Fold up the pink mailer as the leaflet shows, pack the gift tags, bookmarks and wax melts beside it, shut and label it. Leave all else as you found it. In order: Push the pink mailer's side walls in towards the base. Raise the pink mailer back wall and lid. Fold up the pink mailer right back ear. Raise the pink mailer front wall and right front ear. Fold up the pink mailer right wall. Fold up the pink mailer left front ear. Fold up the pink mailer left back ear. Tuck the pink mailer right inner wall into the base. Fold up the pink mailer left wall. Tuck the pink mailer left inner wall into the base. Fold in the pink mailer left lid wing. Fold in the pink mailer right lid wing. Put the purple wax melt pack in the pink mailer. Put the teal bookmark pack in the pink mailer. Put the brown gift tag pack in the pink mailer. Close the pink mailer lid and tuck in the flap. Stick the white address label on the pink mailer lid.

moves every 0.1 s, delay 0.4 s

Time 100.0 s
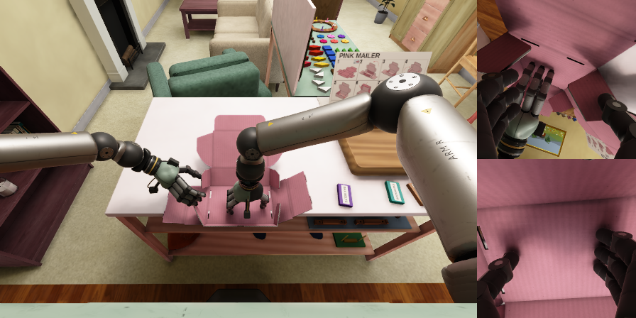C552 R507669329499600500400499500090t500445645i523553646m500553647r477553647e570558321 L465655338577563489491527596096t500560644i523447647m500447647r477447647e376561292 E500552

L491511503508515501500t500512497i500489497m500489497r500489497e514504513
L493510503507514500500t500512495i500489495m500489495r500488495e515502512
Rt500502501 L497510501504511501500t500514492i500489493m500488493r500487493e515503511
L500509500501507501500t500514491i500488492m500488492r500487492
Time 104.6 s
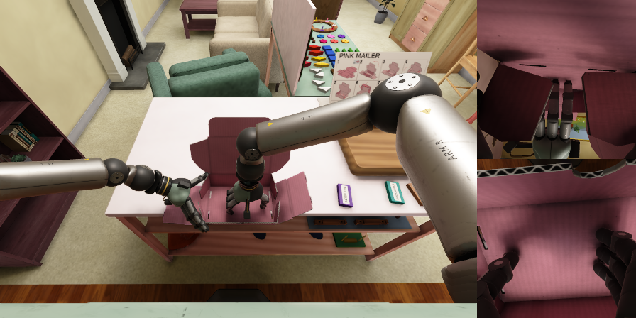C552 R507669329499600500400499500092t500445645i523553647m500555647r477553646e569558321 L476664329582556495505502600126t500603624i523413639m500412638r477397628e376573288 E500552

Rt500503500r500500501 L502498501t500486510i500505502m500512506r500507506
Ri500503501 Lt500476515i500512504m500516507r500512509
Lt500475515i500517505m500517507r500513509
L503500500t500477512i500519506m500514506r500513507
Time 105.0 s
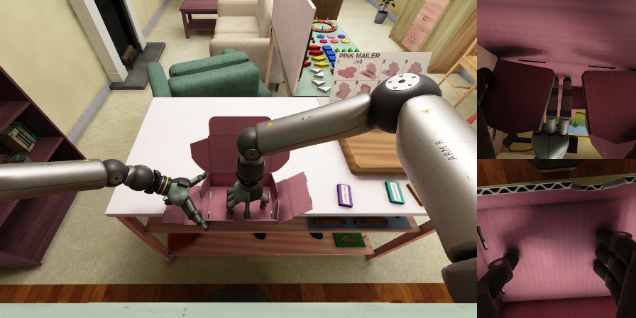C552 R507669329499600500400499500091t500445645i523553647m500554646r477553646e569558321 L477663329584554495504502600126t500603624i523422644m500413638r477397628e376573288 E500552

Lt500478511i500525507m500515506r500515506
R502509498t500501500i500504500m500502500r500501500 Lt500476512i500528507m500517507r500516506
R502505498i500505500r500502500 Lt500477511i500529506
R502499498t500500501 Li500530506
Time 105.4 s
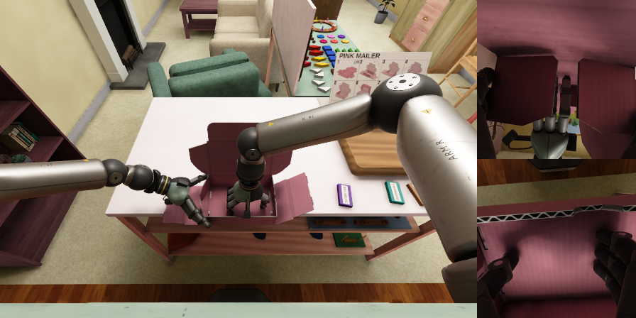C552 R507669329499600500400499500090t500445645i523553647m500553646r477553647e570558321 L476663330584553496504502600126t500593632i523424645m500421642r477405635e375573288 E500552

R501486498t500499501i500505500 Lt500478510i500531506m500518506
R501471499i500502499 L503501499500500500500t500478510r500504501
R501457500t500498500i500498500
R502450499 Lt500479509
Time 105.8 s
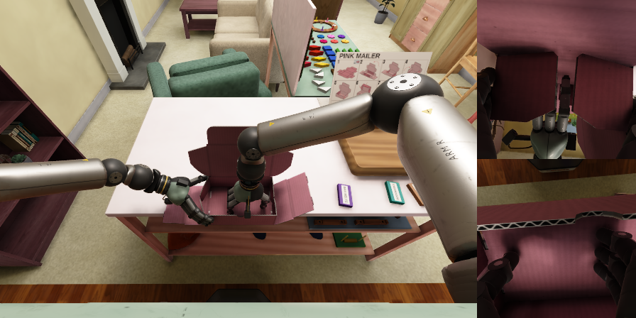C552 R508669329499600500400499500090t500446645i523553647m500554646r477554647e570558321 L476663330584553496504502600126t500587636i523426646m500425645r477424643e375573288 E500552

R506450501501500500500
R513456503503500500500 L500501498t500480509i500531506m500516505r500503502
R527467505506500500500
R541477508509500500500e537481486 Lt500481509m500514505r500504502
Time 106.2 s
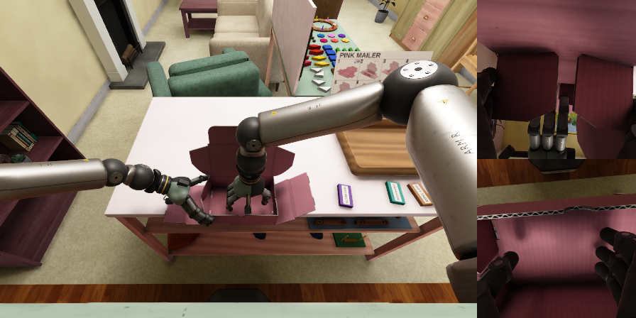C552 R508661328500600500400500500092t500445645i523557647m500554646r477555647e572551320 L477662329585553495504502600126t500588636i523427646m500425645r477425643e375573287 E500552

R549482509511500500500e544482481
R551483510512500500500
R549485510511500500500 Lt500481509m500513504r500505502
R547486511511500500500
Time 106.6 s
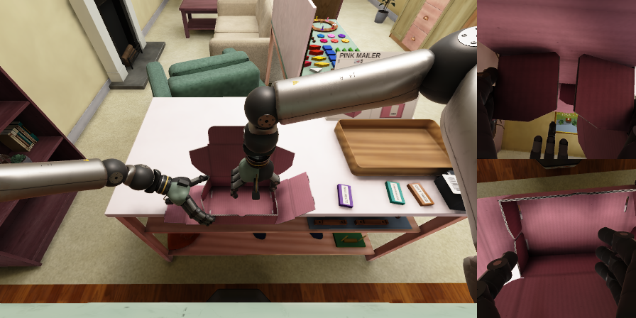C552 R514639330500600505400500500093t500444645i523555647m500554646r477555647e581539317 L477662329585553495504503600126t500589635i523428647m500426646r477426644e376573287 E500552

R539491518509500501500 Lt500482509i500530506m500512504
R531495525507499501500
R523499529505499501500
R518501527503500502500e514504490 Lt500483509i500530505m500510503r500505502
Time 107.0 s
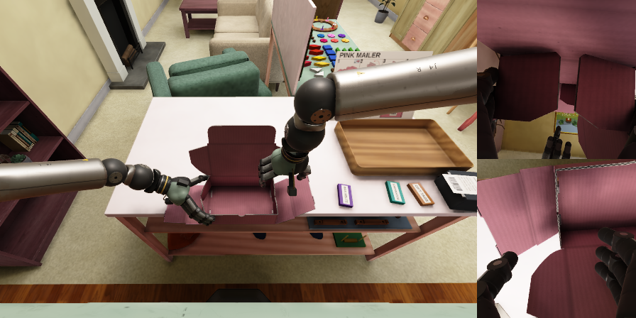C552 R532632334499598520400500500093t500444645i523555647m500554646r477555647e601533307 L477662329585553495504503600126t500590635i523429647m500427646r477427644e375573287 E500552

R514501515500499505500
R511500500497499508500r500499500
R512500487494498514500
R514500479491497520500 Lt500483509i500530505m500508503r500506502
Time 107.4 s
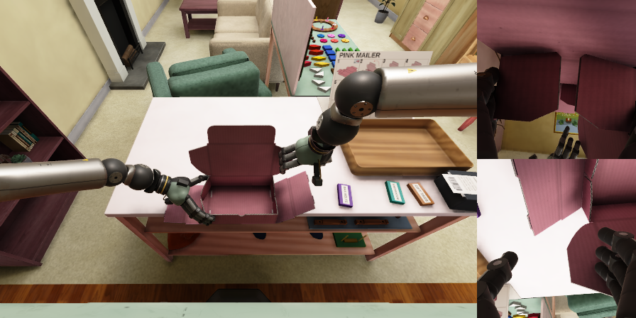C552 R548629345497595532400498498093t500444645i523555647m500554646r477555647e614535298 L477662329585553495504503600126t500591634i523429647m500427647r477428645e375573287 E500552

R516500476489496522500
R517500475488496523500 Lt500479511i500533503m500511503r500510503
R515500476488496523500
R514500477489496522500
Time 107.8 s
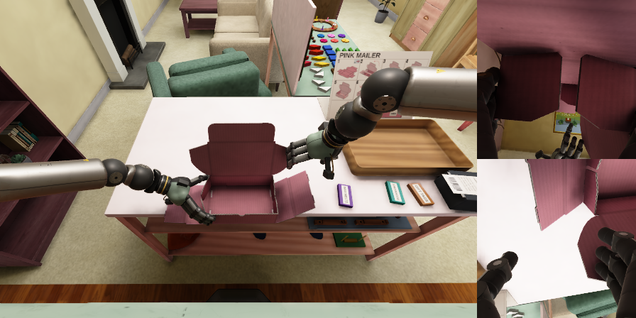C552 R553629348488595529401488497093t500444645i523555647m500554646r477555647e625539289 L477662329585553495504503600126t500592634i523430648m500428647r477429645e375573287 E500552

R511500482491497517500 Lm500508503r500508503
R508500486493498513500
R504499492496499507500
Li500532504m500507502
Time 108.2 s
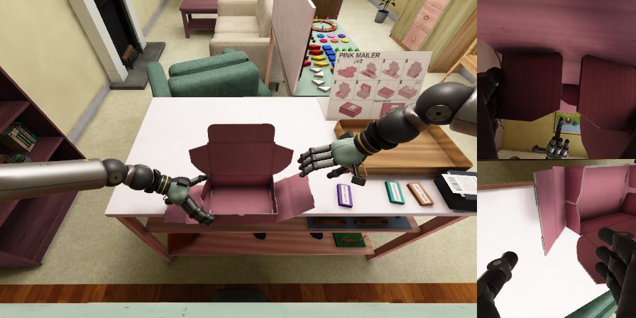C552 R560629336452587510412452497093t500444645i523555647m500554646r477555647e638548270 L477662329585553495504503600126t500593633i523431647m500430647r477430646e375573287 E500552

R499499499500500500500
hold
R500501499t500501500m500498500r500498500 Lm500506502r500509503
R502506499500500501500t500505500i500496500m500494500r500495500
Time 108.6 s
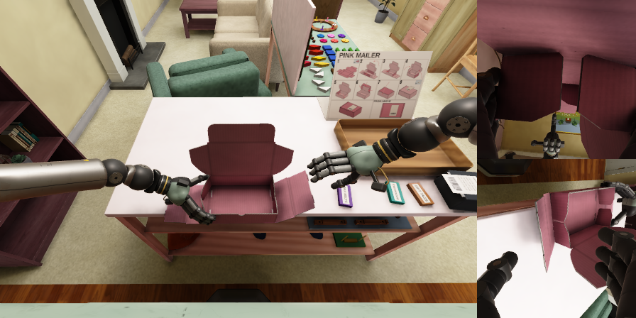C552 R563629330435576500424435500093t500444645i523555647m500554646r477555647e641551264 L477662329585553495504503600126t500593633i523431647m500429647r477430646e375573287 E500552

R505512500500500502500t500508500i500492500m500491500r500491500
R509519500500500504500t500511500i500489500m500489500r500489500 Li500533504m500505502
R511525500500500505500t500509500i500489500m500488500r500488500
R512528500500500506500t500507500i500489500m500488500r500488500e497506505
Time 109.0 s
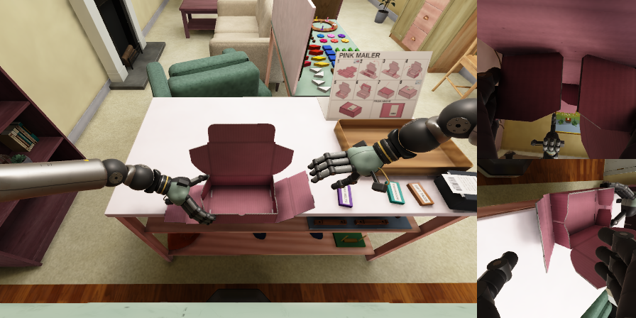C552 R563630330435576500424435500092t500444645i523555647m500554646r477554647e641551264 L477662329585553495504503600126t500593633i523431647m500429647r477430646e375574287 E500552

R512528501500500506500t500505500i500489500m500490500r500489500 Li500534504m500504501
R512526501501500506500t500506500i500495500m500495500r500495500
R511527500501500506500t500507500i500495500m500496500r500496500
R507525500500501505500t500505500i500496500m500498500
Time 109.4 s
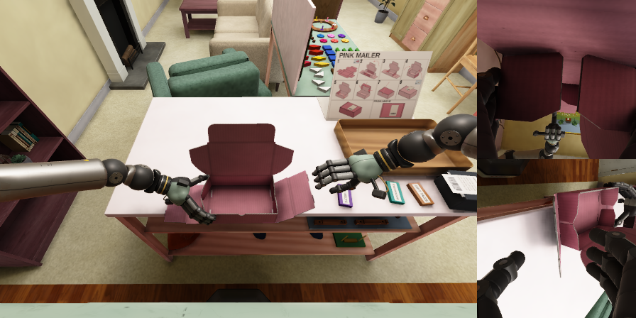C552 R567639331430572499428430500070t500453645i523544647m500541646r477542647e641554264 L477662329585553495504503600126t500593633i523431647m500429647r477430646e375574287 E500552

R501523499500501505500t500505500
R494519499500500505500t500505500
R489514499500500505500t500504499i500498499m500498500r500498500
R482505500501500506500t500512498i500494499m500494499r500493499 Li500536504m500502501
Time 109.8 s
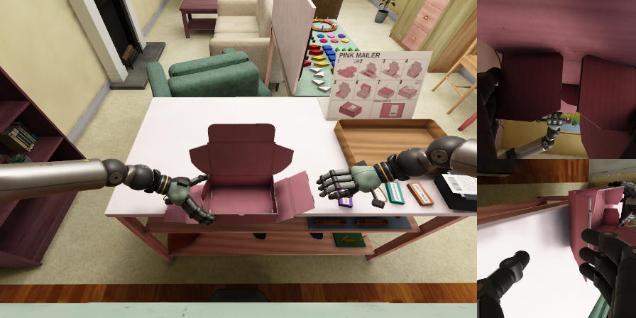C552 R572651331424565499435424499057t500459645i523536647m500534646r477535647e639558267 L477662329585553495504503600126t500593633i523431647m500429647r477430646e375573287 E500552

R476497499501500507500t500501500i500499500m500499500r500499500
R473491499500501507500t500500501i500501500m500501500r500501500
R473488499500501507500t500497501
R476486499500500506500
